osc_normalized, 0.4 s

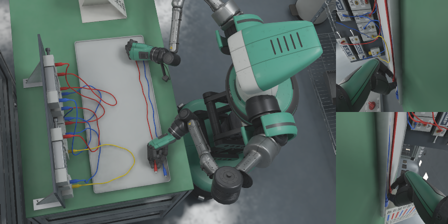R 487 -305 14, 14 -84 -53, 99 13 4, 0, tips 14 37 124, 16 58 126, 7 44 67, -9 40 59, -21 40 54. L 484 217 14, 20 83 -53, -98 21 -4, 0, tips 14 -36 124, 16 -57 126, 6 -44 66, -10 -41 59, -21 -40 53. Base. Camera 720 570 1592, -19 -33 -93, -97 20 13

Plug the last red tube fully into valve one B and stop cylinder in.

[0.003, 0.000, 0.152, 0.000, 0.000, 0.000, 1.00, -0.009, -0.031, 0.014, -0.003, 0.028, 0.010, 0.000, 0.007, -0.019, -0.006, 0.005, -0.003, -0.003, 0.008, -0.014, -0.004, 0.006, 0.165, 0.000, 0.000, 0.000, 1.00, -0.004, 0.028, 0.012, -0.007, -0.029, 0.012, 0.001, -0.007, -0.019, -0.006, -0.001, -0.004, -0.002, -0.006, -0.011, 0.000, 0.000, 0.000]
